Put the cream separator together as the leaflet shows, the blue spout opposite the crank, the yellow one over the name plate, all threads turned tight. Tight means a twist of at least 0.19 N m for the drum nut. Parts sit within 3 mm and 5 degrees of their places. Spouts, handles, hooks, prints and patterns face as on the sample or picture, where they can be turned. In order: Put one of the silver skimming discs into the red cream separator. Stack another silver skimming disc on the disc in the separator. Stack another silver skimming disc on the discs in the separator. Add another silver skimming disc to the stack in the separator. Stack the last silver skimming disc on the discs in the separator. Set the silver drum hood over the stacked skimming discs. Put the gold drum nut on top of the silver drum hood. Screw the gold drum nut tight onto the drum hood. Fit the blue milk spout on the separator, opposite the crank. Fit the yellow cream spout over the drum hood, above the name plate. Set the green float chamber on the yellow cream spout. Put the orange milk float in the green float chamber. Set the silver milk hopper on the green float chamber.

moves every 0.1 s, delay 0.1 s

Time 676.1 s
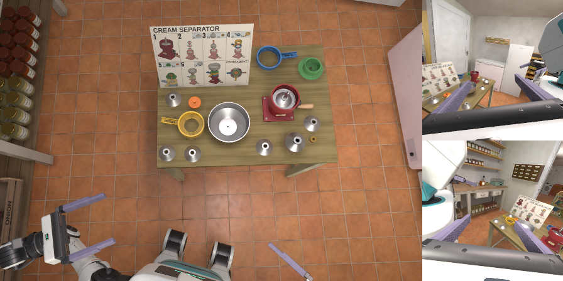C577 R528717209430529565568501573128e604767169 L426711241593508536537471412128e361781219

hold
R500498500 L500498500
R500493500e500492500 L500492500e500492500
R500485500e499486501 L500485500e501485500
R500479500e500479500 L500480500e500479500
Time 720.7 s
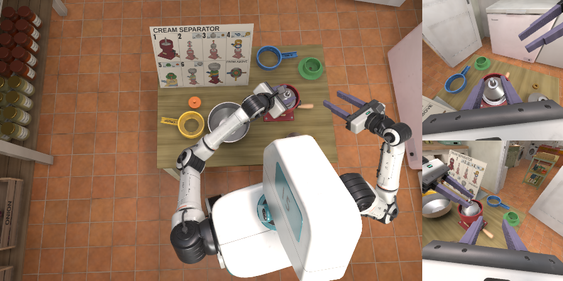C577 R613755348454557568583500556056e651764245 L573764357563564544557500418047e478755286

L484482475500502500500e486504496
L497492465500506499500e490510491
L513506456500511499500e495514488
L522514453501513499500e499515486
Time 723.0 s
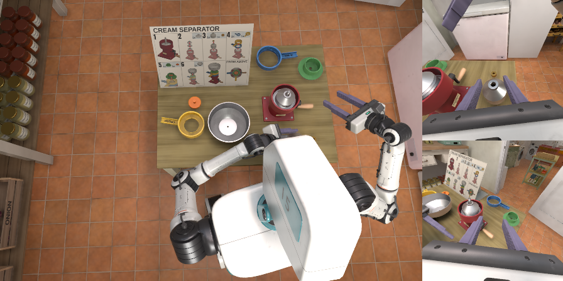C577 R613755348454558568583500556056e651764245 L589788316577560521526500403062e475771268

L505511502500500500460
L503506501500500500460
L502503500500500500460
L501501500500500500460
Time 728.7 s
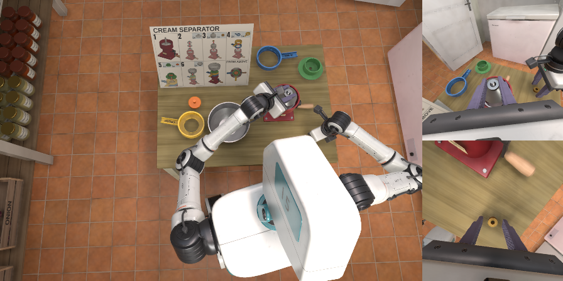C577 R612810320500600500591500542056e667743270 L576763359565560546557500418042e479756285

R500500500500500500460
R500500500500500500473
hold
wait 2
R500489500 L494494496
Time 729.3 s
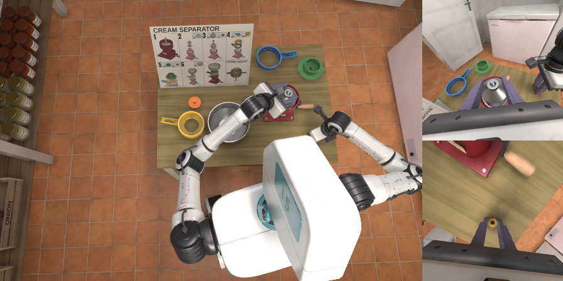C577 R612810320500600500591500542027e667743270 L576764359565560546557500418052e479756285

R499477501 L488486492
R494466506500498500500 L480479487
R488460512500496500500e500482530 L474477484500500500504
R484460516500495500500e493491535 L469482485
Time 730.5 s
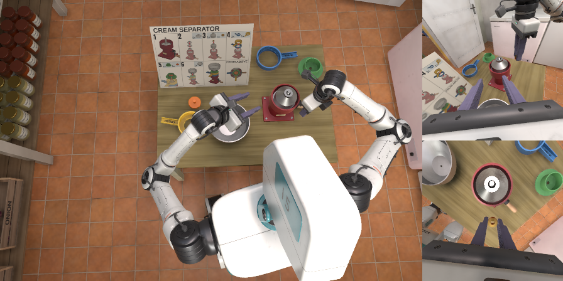C577 R590766343501600499580500561027e650730312 L532751342567558547558500418056e445758268

R468469532501491501500e471468533 L465499490
R469474531501492501500e469474528 L476499494
R477488524501494500500e479483517 L488500497
R486502515501496500500e490488508
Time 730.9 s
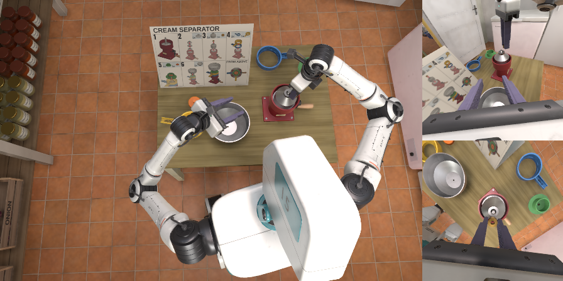C577 R577756355501600499572500569027e638719324 L520751339567557547558500418056e437758261

R493506507e499492502
Re504493499 L501500500
hold
R500500500
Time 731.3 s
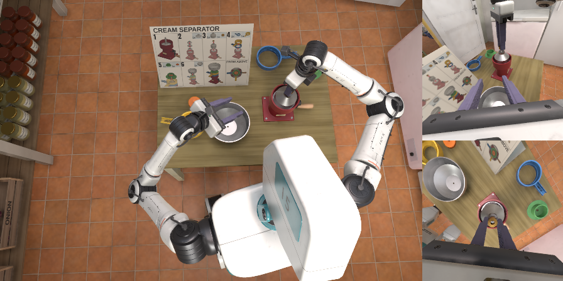C577 R575758357500600500571500570027e638716324 L521751338567558547557500418056e437758261

Re501496500
hold
hold
hold
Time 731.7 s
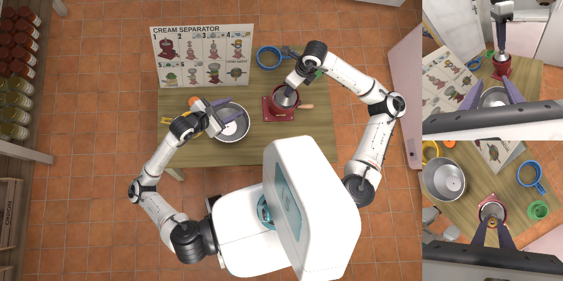C577 R575758357500600500571500570027e638715324 L521751338567558547557500418056e437758261

R500503500
R500507500e504498498
R500508500e504497498
R500505500e504496498
R501503499500500500500e504496498
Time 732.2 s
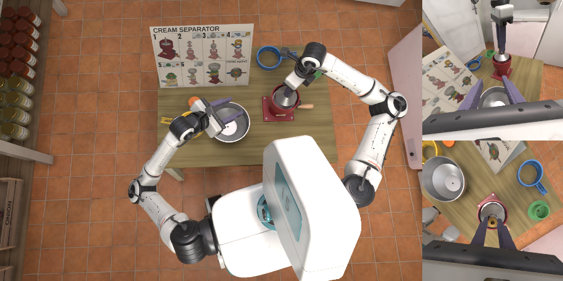C577 R575760357500600500571500571027e639714324 L521751339567558547557500418056e437758261

R501502500e502496499
Re502497499 Le503503500
hold
hold
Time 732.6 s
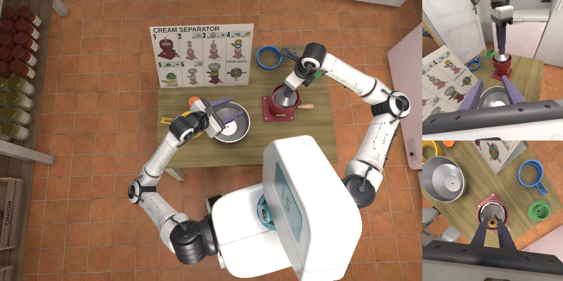C577 R575761357500600500571500571027e639712323 L521751338567558547557500418056e438758261

hold
hold
R501502499500515500500
R501502499500532500500
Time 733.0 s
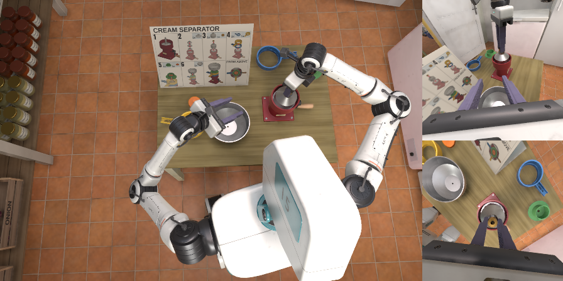C577 R575761357500600500577500564027e640712323 L521751338567558547557500418056e438758261

R501502499500542500500
R501502500500546500500
R501502500499548500500e501493500
R501502500499549500500
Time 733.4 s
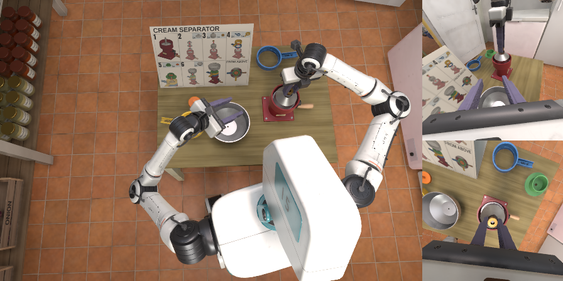C577 R575761357500600500600500503027e640711323 L521751338567558547557500418056e438759261

R501502499500550500500
R501502499500550500500
R501502499499549500500e500498500
R501502500499549500500
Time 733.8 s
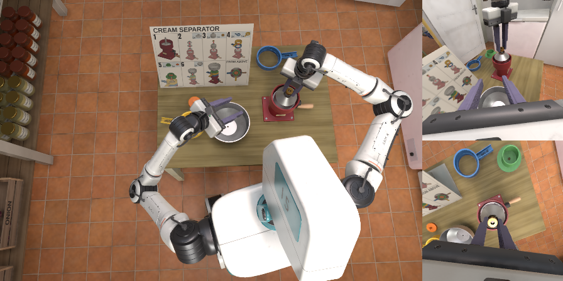C577 R575761357500600500576500435027e640711323 L521751339567558547557500418056e438759261

R501502500500549500500
R501502499500549500500
R501502499499549500500
R501502499499546500511
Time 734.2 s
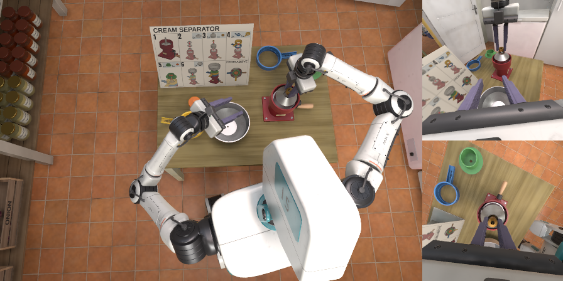C577 R575761357500600500512500401027e640711323 L521751339567558547557500418056e438758261

R501502499500532500500
R501502499500516500500
R501502499499506500500
hold
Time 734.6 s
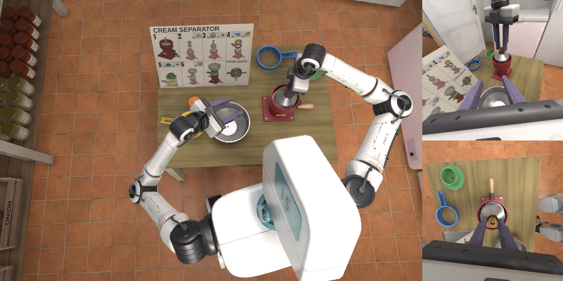C577 R575761357500600500481500402038e640711323 L521751338567558547557500418056e438758261

hold
hold
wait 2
R500500500500483500500
R500500500500465500500
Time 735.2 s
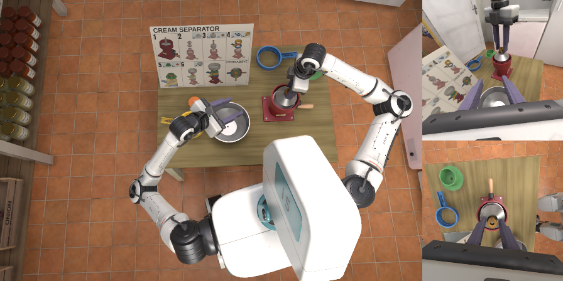C577 R575761357500600500491500400038e640711323 L521751339567558547557500418056e438758261

R500500501500454500500
R500500501500449500500e502498499
R500500500500447500500
R500500500501446501500
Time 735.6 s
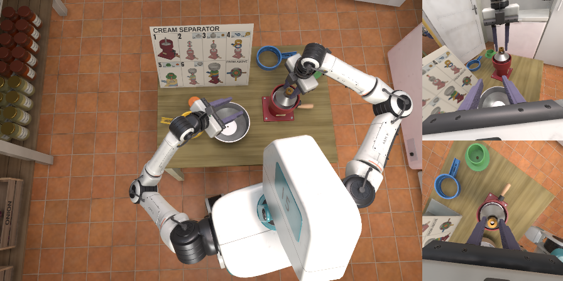C577 R575761357500600500561499421038e640711323 L521751339567558547557500418056e438758261

R500500500500446501500
R500500500500446500500
R500500500500446500500
R500500500500446500500
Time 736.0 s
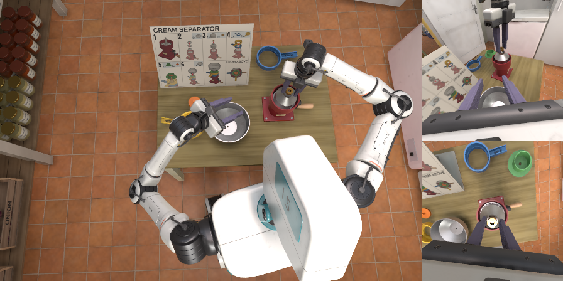C577 R575761357500600500600500491038e640711323 L521751339567558547557500418056e438758261

R500499500500446500500
R500500500501446500500e502497499
R500500500501446500500
R500500500500446500500
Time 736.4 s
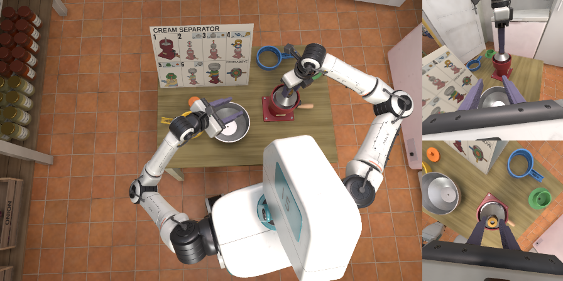C577 R575761357500600501575500566038e640710323 L521751338567558547557500418056e438758261

R500500500499446500500
R500500500500446500500
R500499500500446500500
R500500500500446500500
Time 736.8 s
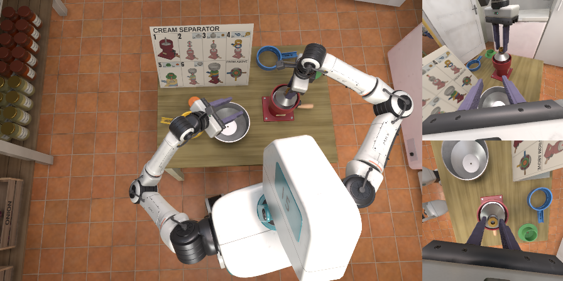C577 R575761357500600500502500600038e640711323 L521751338567558547557500418056e438758261

R500500500500446500500
R500500500500446500500
R500500500500447500500
R500500500500447500500e500498500
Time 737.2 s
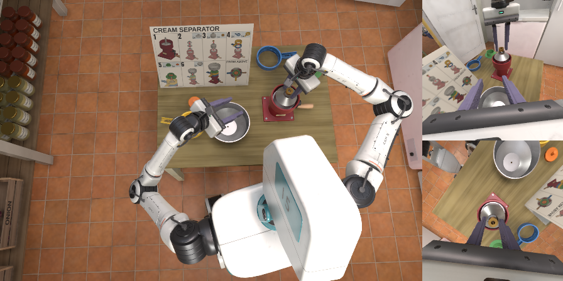C577 R575761357500600500429500570038e640711323 L521751338567558547557500418056e438758261

R500500500500446500500
R500500500500446500500
R500500500500446500500
R500499500500446500500
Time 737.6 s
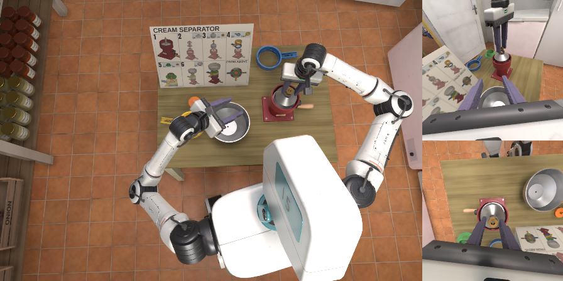C577 R575761357500600500400500496038e640711323 L521751339567558547557500418056e438758261

R500500500500446500500
R500500500500449500462
R500500501500461500500
R499500501500476500500
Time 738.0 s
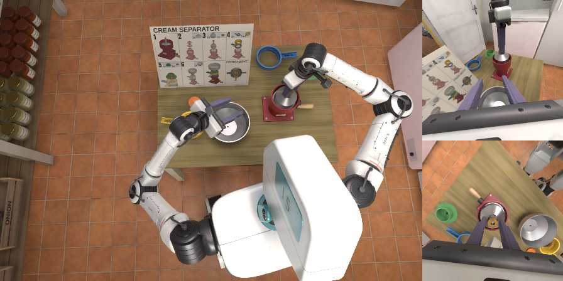C577 R575761357500600500428500431038e640711323 L521751338567558547557500418056e438758261

hold
R500500500501502500500
R500500500501519500500e501495500
R500500500500535499500
